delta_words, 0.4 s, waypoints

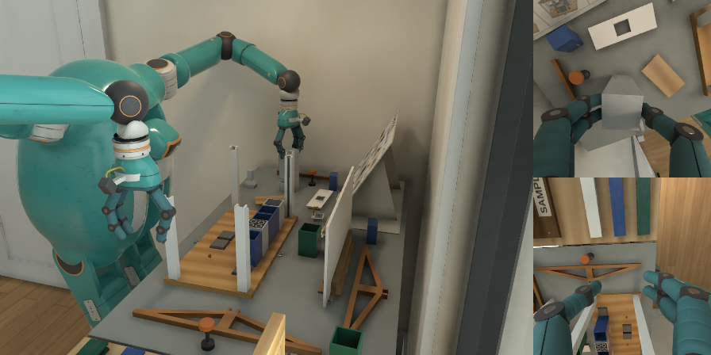R -227 376 726, 0 100 0, -95 0 30, 57, tips 0 -37 145, 12 37 146, -12 37 146. L 69 456 1445, 0 100 -1, -70 0 -71, 43, tips 0 29 145, 12 -30 146, -12 -31 146. Base. Camera 584, 0 35 94, 100 1 0

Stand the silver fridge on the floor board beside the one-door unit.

R right 0 tipnear 1 open 1t500501500i500500500m500500500 L right 1 up 74 near 1 tipaway 0 close 15t500485496i500513498m500514497 B500500500
